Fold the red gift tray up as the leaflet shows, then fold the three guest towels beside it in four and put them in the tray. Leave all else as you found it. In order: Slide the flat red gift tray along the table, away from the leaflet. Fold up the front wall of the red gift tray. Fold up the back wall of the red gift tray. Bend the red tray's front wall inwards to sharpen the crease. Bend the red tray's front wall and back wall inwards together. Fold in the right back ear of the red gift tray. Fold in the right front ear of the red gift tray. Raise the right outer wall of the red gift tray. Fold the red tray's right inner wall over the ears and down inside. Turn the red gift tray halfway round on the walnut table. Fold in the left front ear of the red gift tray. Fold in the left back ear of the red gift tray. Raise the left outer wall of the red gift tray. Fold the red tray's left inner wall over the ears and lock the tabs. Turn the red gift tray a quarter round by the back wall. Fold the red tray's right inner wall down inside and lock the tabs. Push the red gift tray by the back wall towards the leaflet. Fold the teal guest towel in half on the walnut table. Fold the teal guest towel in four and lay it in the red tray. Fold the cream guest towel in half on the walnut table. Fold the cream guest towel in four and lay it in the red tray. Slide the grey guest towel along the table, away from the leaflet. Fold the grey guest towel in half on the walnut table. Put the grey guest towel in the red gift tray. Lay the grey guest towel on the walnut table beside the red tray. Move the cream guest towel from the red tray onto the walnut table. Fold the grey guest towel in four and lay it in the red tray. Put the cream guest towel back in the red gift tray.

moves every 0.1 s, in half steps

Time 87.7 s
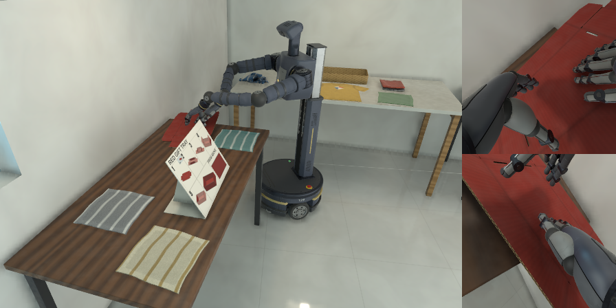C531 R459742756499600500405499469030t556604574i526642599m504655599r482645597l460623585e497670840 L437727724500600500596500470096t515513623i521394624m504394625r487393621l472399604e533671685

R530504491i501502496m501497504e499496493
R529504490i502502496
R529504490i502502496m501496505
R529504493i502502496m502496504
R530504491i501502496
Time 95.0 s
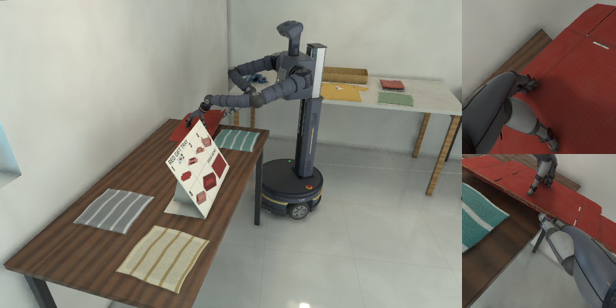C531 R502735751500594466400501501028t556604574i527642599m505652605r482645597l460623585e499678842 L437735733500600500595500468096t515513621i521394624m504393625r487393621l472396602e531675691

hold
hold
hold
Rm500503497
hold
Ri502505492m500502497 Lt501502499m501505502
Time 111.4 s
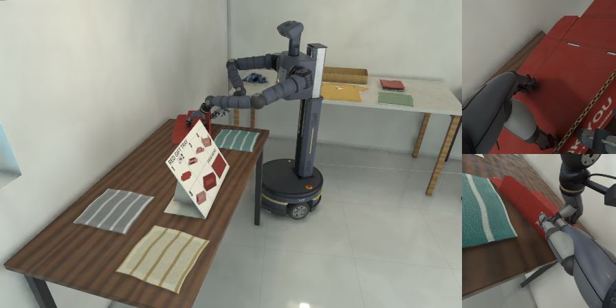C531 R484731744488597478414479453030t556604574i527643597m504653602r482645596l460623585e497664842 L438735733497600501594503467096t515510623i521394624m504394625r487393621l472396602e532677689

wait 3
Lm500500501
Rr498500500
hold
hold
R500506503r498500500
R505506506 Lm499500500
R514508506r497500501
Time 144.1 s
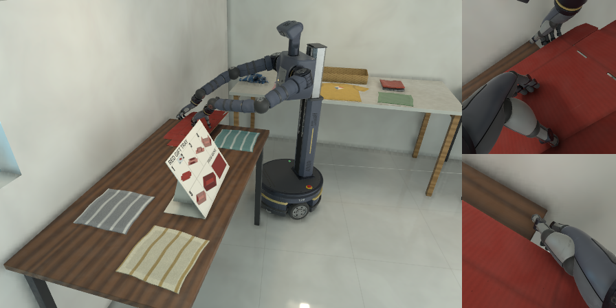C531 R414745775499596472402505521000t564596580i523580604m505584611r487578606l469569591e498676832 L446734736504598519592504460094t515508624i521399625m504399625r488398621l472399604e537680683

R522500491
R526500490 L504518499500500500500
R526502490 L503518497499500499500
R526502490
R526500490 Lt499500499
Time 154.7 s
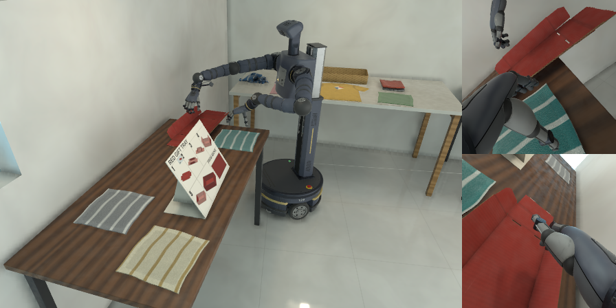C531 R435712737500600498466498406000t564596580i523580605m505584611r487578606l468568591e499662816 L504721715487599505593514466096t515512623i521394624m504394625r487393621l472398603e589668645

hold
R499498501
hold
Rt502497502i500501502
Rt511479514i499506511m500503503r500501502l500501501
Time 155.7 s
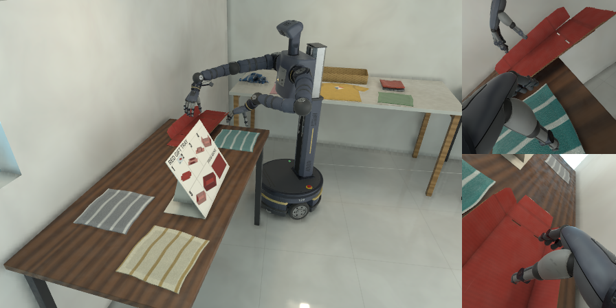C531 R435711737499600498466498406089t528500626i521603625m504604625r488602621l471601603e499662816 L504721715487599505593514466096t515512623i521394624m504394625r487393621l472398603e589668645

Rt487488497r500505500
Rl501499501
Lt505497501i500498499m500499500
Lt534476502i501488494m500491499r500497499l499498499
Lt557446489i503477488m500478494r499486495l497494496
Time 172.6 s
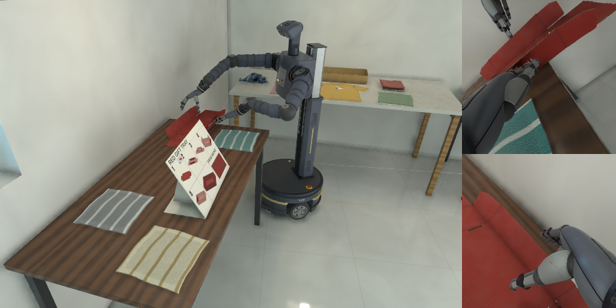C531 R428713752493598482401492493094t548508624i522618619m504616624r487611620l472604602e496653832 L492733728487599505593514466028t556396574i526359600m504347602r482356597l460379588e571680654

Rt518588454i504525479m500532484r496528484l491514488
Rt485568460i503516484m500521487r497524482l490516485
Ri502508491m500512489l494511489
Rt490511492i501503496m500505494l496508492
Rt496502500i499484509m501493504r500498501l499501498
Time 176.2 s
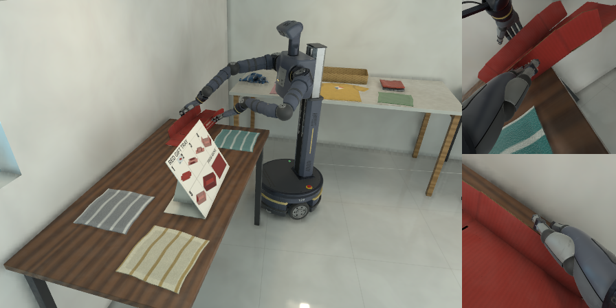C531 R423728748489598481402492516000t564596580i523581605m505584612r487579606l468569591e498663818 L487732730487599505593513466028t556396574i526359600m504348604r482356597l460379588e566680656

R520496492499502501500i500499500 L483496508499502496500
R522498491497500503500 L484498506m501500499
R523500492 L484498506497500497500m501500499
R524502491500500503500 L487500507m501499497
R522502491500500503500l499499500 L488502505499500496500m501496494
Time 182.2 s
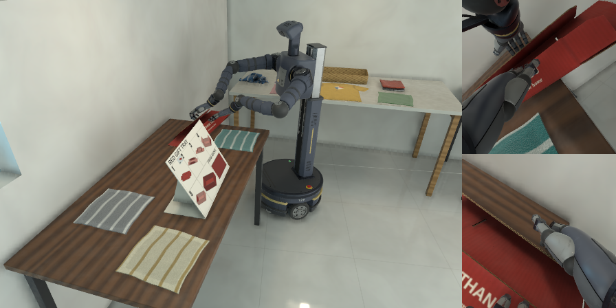C531 R439730742483596478403488519000t564596580i523580605m505584611r487573607l468568591e497662820 L483731730493600503593508464027t556396574i526359600m505350605r482356597l460379588e561677658

R477490510502500496500r501498499 L523496492501500501500
R473492512502500496500r500500499 L523500492500502503500m500498498
R468492513502500496500r500501499 L522504491501502504500
R470496512r500502499 L523506492503500503500
R473500512501500499500r500504500 L523508492501500501500
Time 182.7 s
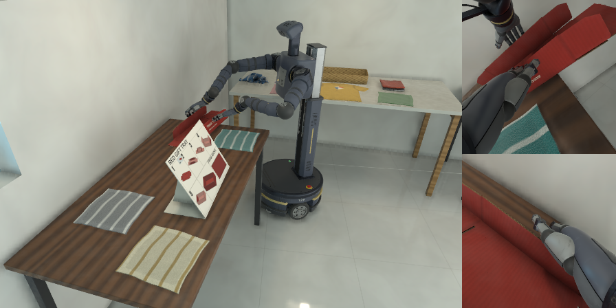C531 R432728745487597480402491519000t564596580i523580605m505584611r487573606l468568591e497661820 L489731728489599505592512463029t556396574i526359600m505346602r482356597l460379588e568678654

R474502510503500497500r500504500 L522508491501500501500
R476504512r500504500 L522508491501500501500
R478508509501500499500 L519508491
R481510509501500499500 L519508494
R483508508501500499500 L516508494
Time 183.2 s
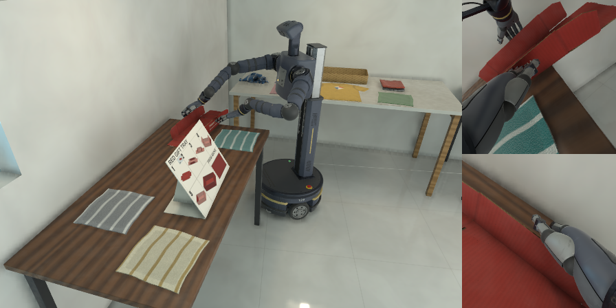C531 R426729747489598482402492518000t564596580i523580605m505584611r487579606l468568591e498663818 L495733725487599505592514464029t556396574i526359600m505347602r482356597l460379588e574678652

R484508506501500499500 L514506495
R488508505 L513506496
R491508503 L510506496
R494506503500500500500 L506504497
hold
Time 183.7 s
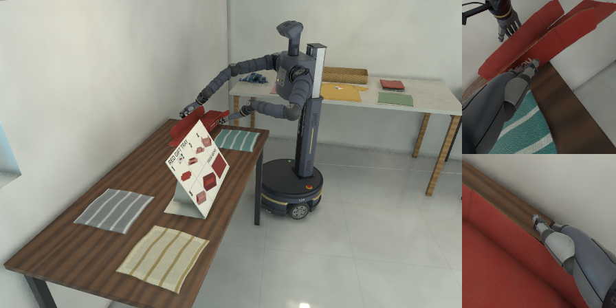C531 R423732749490598482402493518000t564596580i523580605m505584611r487579606l468568591e499665816 L498734724487599505592514464029t556396574i526359600m505347602r482356597l460379588e577678651

hold
R497480506 L501480499
R495462513 L497458497
R498452524e490464531 L489442497
R503454535 L477440496
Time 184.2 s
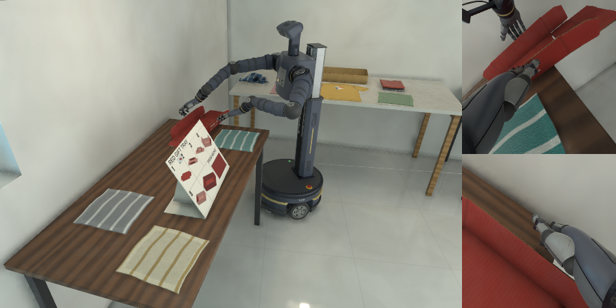C531 R422725751490598483402493518000t564596580i523580605m505584611r487579606l468568591e497661820 L497727723487599505592514464029t556396574i526359600m505347602r482356597l460379588e576675650

R508456547501494499500 L462444494500504500500
R515462554503486500500 L446450495499510499500
R520468560506478500500 L434458496497520497500e453468514
R525474565507474502500 L425466499496526496500
R527478568507472502500e509472592 L419474501497528497500
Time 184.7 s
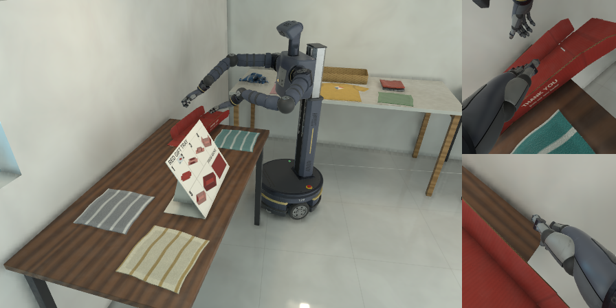C531 R427715766491598485400491504000t564596580i523580605m505584611r487579606l468568591e496653841 L482714722490599505587511452029t556396574i526359600m505347602r482356597l460379588e566667653

R530482568507470502500e514472588 L418482505497530497500l500498497
R533486571508470500500 L416488507497530497500
R534490569508470500500 L418492511496528498500
R534496569507472502500 L420498514496528498500
R534498566507472502500 L424502516497526497500
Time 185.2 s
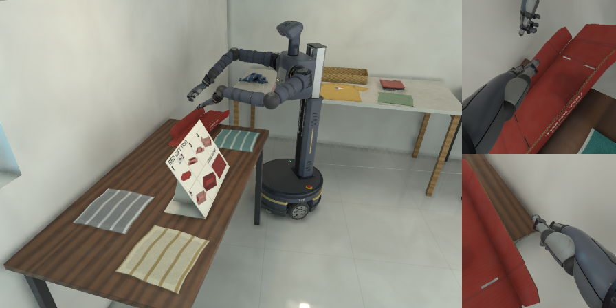C531 R435712785492599490403490476000t564596580i523580605m505584611r487579606l468568591e502648865 L460711725495600504571506430029t556396574i526359600m505347602r482356597l461379588e547667666

R537500564507472502500 L430504516497524497500
R536502559506474500500e534490564 L434506517496524498500
R533504556506476500500 L443506518497522500500
R531504551506478500500 L453508517497518500500
R528506545506480500500 L471504507
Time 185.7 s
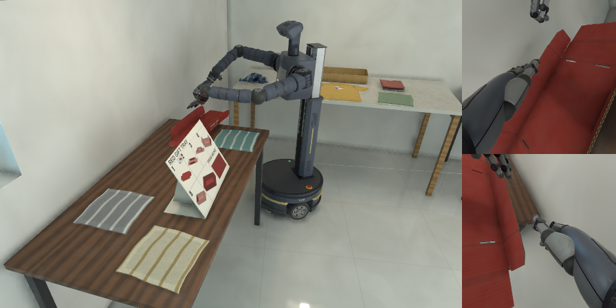C531 R444713801493600494412491453000t564596580i523580605m505584611r487579606l468568591e511647882 L444713729499600503555503416029t556396574i526359600m505347602r482356597l461379588e531667687

R526506536506484500500
R518504522503490500500
L500500497500500500500
hold
hold
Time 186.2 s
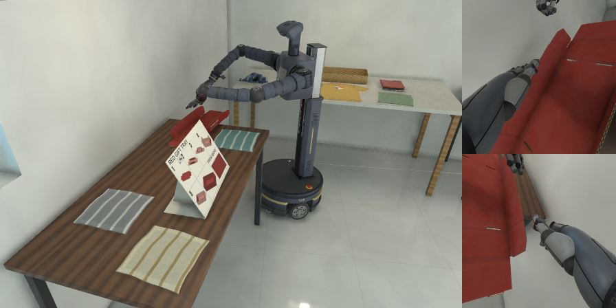C531 R448714806493600495416491446000t564596580i523580605m505584611r487579606l468568591e514647887 L442713729499600503554503416029t556396574i526359600m505347602r482356597l461379588e530667689

hold
Lt510508504i500502502m500502502
Lt522533521i498513513m499513511r501505506l500498498
Lt514562538i496522517m499529519r503516514l503503504
Lt480585545i495530518m499535518r504523517l506507507
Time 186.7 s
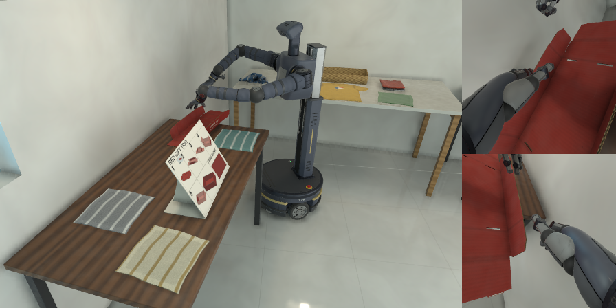C531 R448714806493600495416491446000t564596580i523580605m505584611r487579606l468568591e514647887 L442713730499600503554503416044t576425594i524373613m504361614r484362604l461379588e530667689

Lt441586530m500532511r504524515l510515513
Lt446556512m500519504r502517509
Lt467530498r501515506
Lt489511497l502504503
Lt495505499
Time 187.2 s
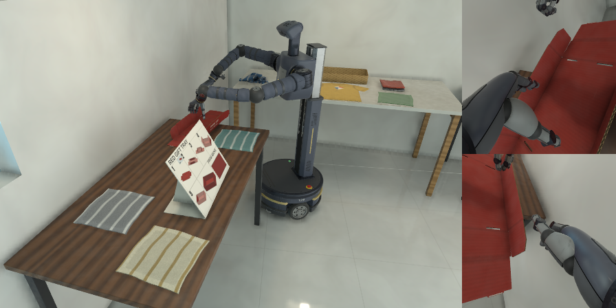C531 R448714806493600495416491446000t564596580i523580605m505584611r487579606l468568591e514647887 L442713730499600503554503416096t518511623i520398625m504393625r487392621l471395601e530667689

Rt507491506i500503506m500501501
Rt512464523i499510516m500505506r500504505l501502503
Rt496433539i499521518m500513511r500512512l502511511
Rt459413538i499521511m499518512r500521514l503526513
Rt443427522i499512503m499512507r501519510l503531507
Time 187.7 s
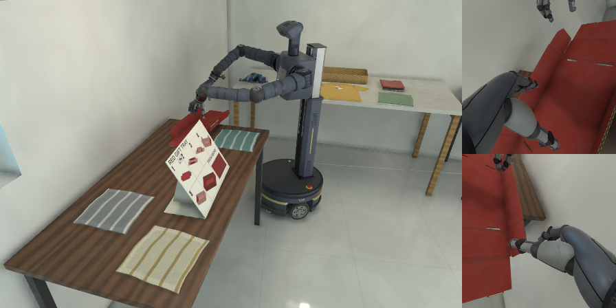C531 R448714806493600495416491446052t563534619i522602624m505598622r487592618l470582602e514647887 L442713730499600503554503416096t515512623i520398625m504393625r487393621l472396602e530667689

Rt458458506m499507503r500515504l502524499
Rt482479497i499500500m500504501r500507501l501509498
Rt491492497l501502499
hold
R500502500 L501504501
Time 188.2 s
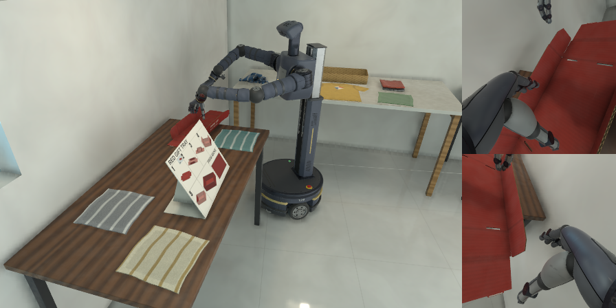C531 R448714806493600495416491446096t517488623i521606624m504607626r487607622l472603603e514647887 L442713730499600503554503416096t515512623i520398625m504393625r487393621l472396602e530667689

R500510500 L501524501
R500518500 L501546499
R500524500 L501558499
R500524500 L500560500
R500524500 L500560500
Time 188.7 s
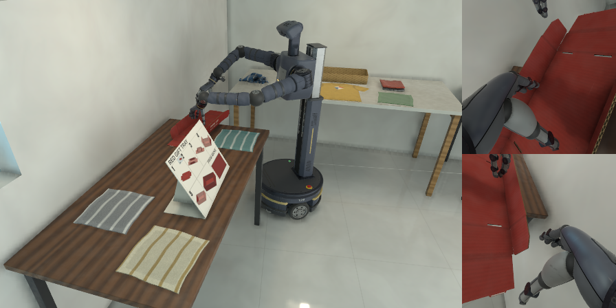C531 R448718806493600495416491446096t515488623i521606624m504607626r487607622l472603603e514649886 L443725730499600503554503416096t515512623i520398625m504393625r487393621l472396602e531673691

R501524499 L500556500e501520513
R501524499 L500544500
R501524499 L500528500
R500522500e497506497 L501518499
R500522500e497506497 L501512499
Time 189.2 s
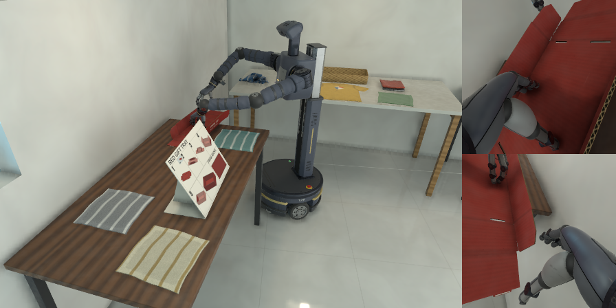C531 R448725806493600495416491446096t515488623i521606624m504607626r487607622l472603603e513652885 L443735730499600503554503416096t515512623i520398625m504393625r487393621l472396602e530677694

R501524501e497508497 L500510500
R500522500 L500512500
R497514500 Lm500500501
L500512497t500498501m500500501
hold
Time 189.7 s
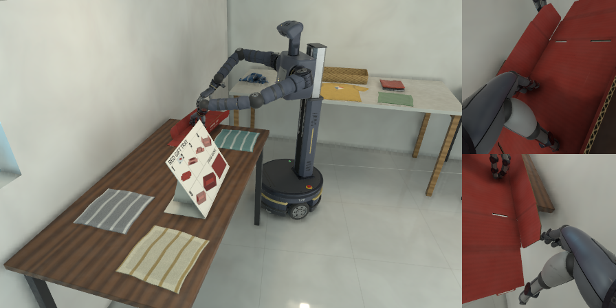C531 R448729806493600495416491446096t515488623i521606624m504607626r487607622l472603603e512654884 L442735730498600503554503416096t515513623i520398625m504394625r487393621l472396602e530677694

hold
R523500490
R548500478
R554502467 Lt500498501
R548502458
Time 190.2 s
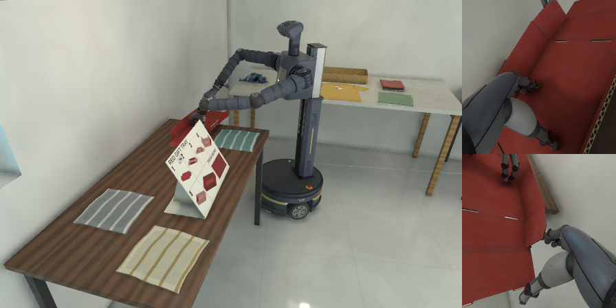C531 R456729802492600495416491447096t515488623i520606624m504607626r487607622l472603603e513655886 L442735730498600503554503416096t515513623i520398625m504394625r487393621l472396602e530677694

R541502451i501500500
R532502446i501500500e478500471 Lt500497501
R518502443
R508502441 Lm499500501
R495502445i501500500
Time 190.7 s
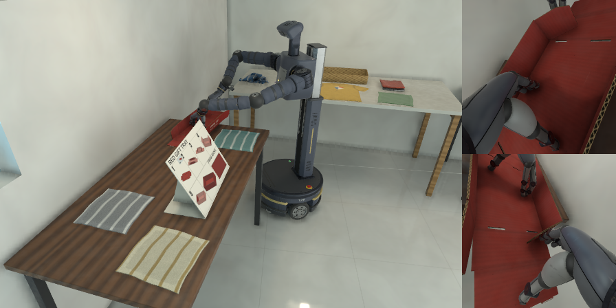C531 R463729788493600495416491447096t515488623i521606624m504607626r487607622l472603603e508657877 L442735730498600503554503416096t515513623i520398625m504393625r487393621l472396602e530677694

R485502448
R482502460 Lt500497501m499500500
R483500472i501500500
R481500479 Lt499496501
R482500481i500501500
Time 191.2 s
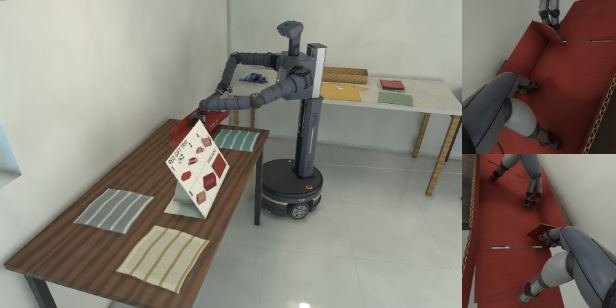C531 R460729778493600495416491447096t515488623i522605624m504606626r487607622l472603603e503658868 L442735730498600503554503416096t515513623i520398625m504393625r487393621l472396602e530677694

R489502488
R495502494
Rm501501499 Lm499501500
hold
hold
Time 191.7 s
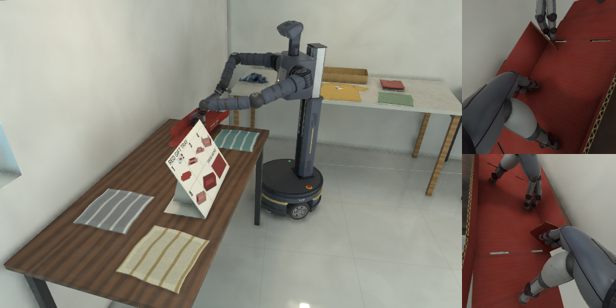C531 R459729777493600495416491446096t515488623i521606624m504606625r487607622l472603603e502658867 L442735730498600503554503416096t515513623i520398625m504393625r487393621l472396602e530677694

Lm499501501
R497502500
hold
R497504500
Lt500495502
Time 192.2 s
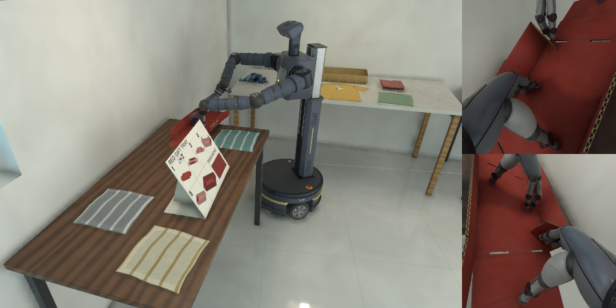C531 R459729777493600495416491446096t515488623i521606624m504606625r487607622l472603603e502658867 L442735730498600503554503416096t515513623i520398625m504393625r487393621l472396602e530677694

Rm500501500 Lm499502501
hold
R505502512501496499500m499501500
R523502536501492499500e518492540
R535502555500486500500e530486562
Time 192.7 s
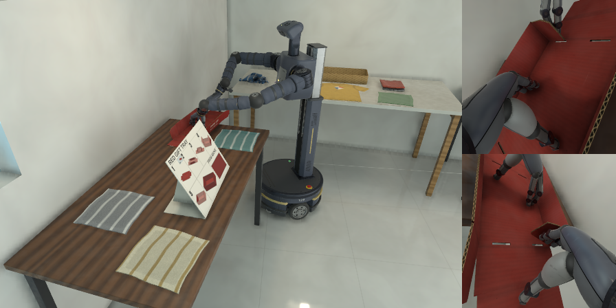C531 R462729782493600495418492443096t515488623i521606624m504607625r487607622l472603603e504657871 L442735730498600503554503416096t515512623i520398625m504393625r487393621l472396602e530677694

R542500562500484500500 Lm499502500
R547502560500480500500m500499500
R552502556499476499500
R560502550500472497500
R572502545501472499500
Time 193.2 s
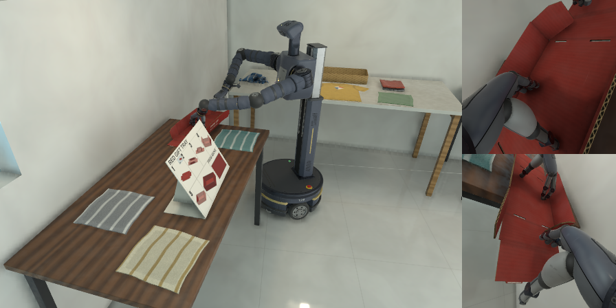C531 R477729797494600493433491427096t515488623i521606624m504606625r487607622l472603603e516655889 L442735730498600503554503416096t515512623i520398625m504393625r487393621l472396602e530677695

R581502531501472499500e548488548 Lm499502501
R584500517500472500500e538490535
R583502502501472499500
R580502486500474497500
R575502474500476497500
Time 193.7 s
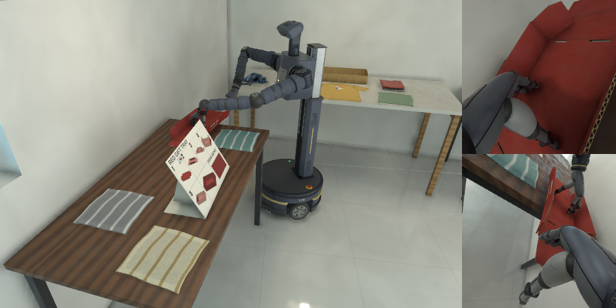C531 R499729799496600492453491412096t515488623i521606624m504606625r487607622l472603603e525654898 L442735730498600503554503416096t515512623i520398625m504393625r487393621l472396602e530677694

R571502464500478500500
R562502456500482500500
R553500445 Lm499503501
R530502442
R505502444e452510446
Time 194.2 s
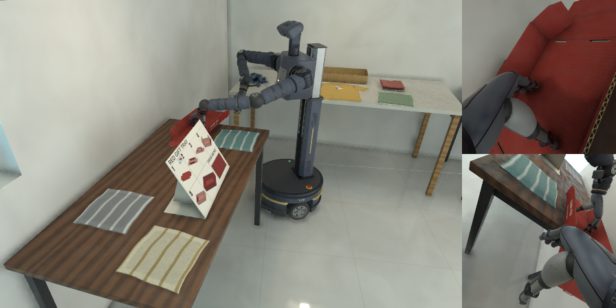C531 R513729786496600492462491408096t515488623i521606624m504606625r487607622l472603603e517658890 L442735730498600503554503416096t515512623i520398625m504393625r487393621l472396602e530677694

R473502462e466492461 Lt501495501m500503501
R448500491
R433500510
R429500517 Lt500494502
R427502513 Lt500493502
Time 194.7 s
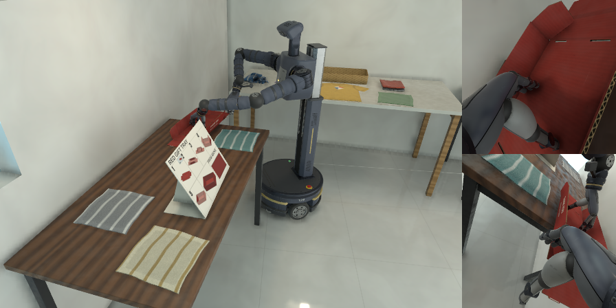C531 R498729785496600492462491408096t515488623i521606624m504606625r487607622l473603603e513654886 L442735730498600503554503416096t515512623i520398625m504393625r487393621l472396602e530678694

R428502504
R428500493
R428500485l498502499e475470458
R432500476e473476457 Lt500494501m499504500
R437502471e475496458 Lt500495501
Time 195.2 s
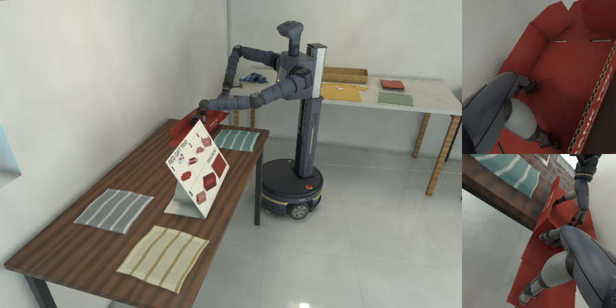C531 R480729782496600492462491408096t515488623i521606624m504606625r487607622l472605602e508647878 L442735730498600503554503416096t515512623i520398625m504394625r487393621l472396602e530677694

R449502471e480508467 Lt500495500
R466502475e484504471 Lt500496501
R475500476500500500500m500502500l501499500e487498474
R478500477 Lt500495501
R482502481
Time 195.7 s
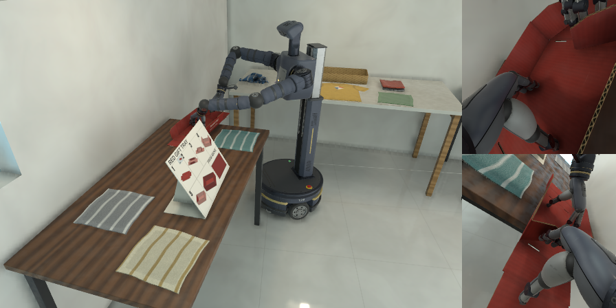C531 R472729775497600492462491408096t515488623i521604625m504607625r487607622l472604602e504647870 L442735730498600502554503416096t515513622i520398625m504394625r487393621l472396602e530677695

Rl500499501 Lm500503501
Ri500502499
Rm500499500l500499501
Ri500503499l500501500
Lm500503502
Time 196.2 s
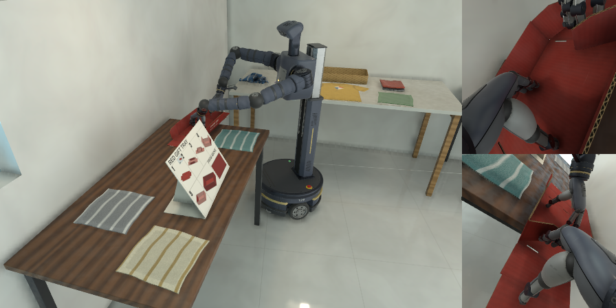C531 R472729774497600492462491408096t515488623i521604625m504606625r487607622l472603603e503647869 L442735730498600502554503416096t515512622i520398625m504394625r487393621l472396602e530677694

Ri500505498
hold
Ri500503499 Lt499496501
hold
Lm500502500
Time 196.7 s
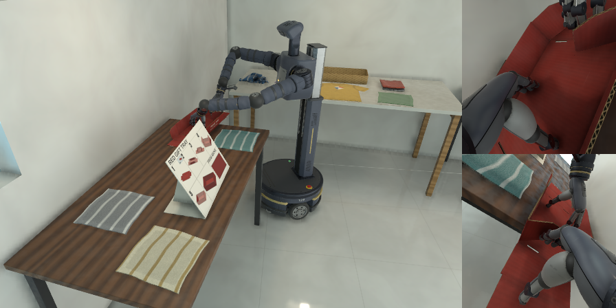C531 R472729775497600492462491408096t515488623i521606624m504606625r487607622l473603603e503647869 L442735730498600503554504416096t515512622i520398625m504394626r487393621l472396602e530677694

Ri501503499
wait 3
Ri500501500
hold
hold
Ri499500500
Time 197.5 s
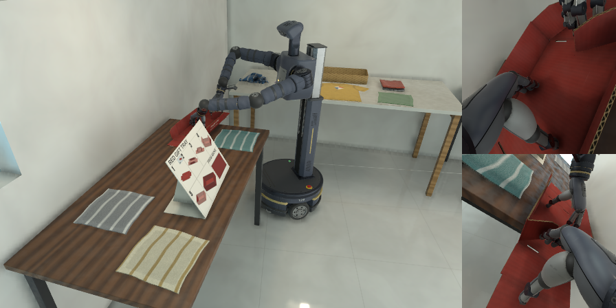C531 R472729775496600492462491408096t515488623i521607624m504606625r487607622l472603603e503647869 L442735730498600502554503416096t515512622i520397625m504394625r487393621l472396602e530677694

Ri500499500 Lm500501501
hold
hold
Lm500501500
hold
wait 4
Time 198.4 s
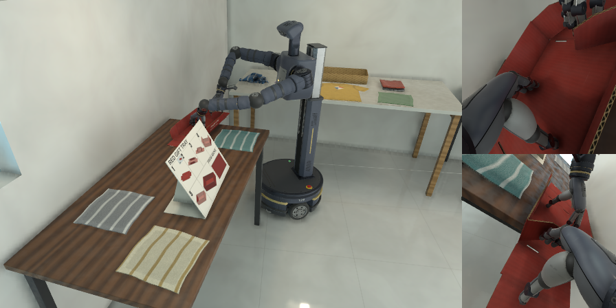C531 R472729775496600492462491408096t515488623i521606624m504606625r487607622l472603603e503647869 L442735730498600502554503416096t515511622i521397625m504394625r487393621l472396602e530677694

Ri501499500
Ri501497501
Ri500496501
R500500508i500496501
R502496534i500496501
